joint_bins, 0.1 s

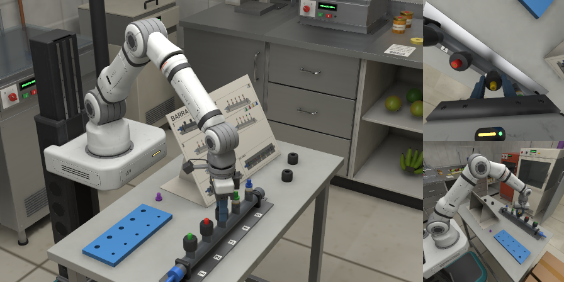R joints 19 38 87 0 55 120, 626 -197 92, 0 1 -100, -65 76 1, 34. Torso joints 495. Camera 1303 -1326 987, -47 75 -46, 85 53 -1

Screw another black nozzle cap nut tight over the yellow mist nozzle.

128 128 128 128 128 128 57 128
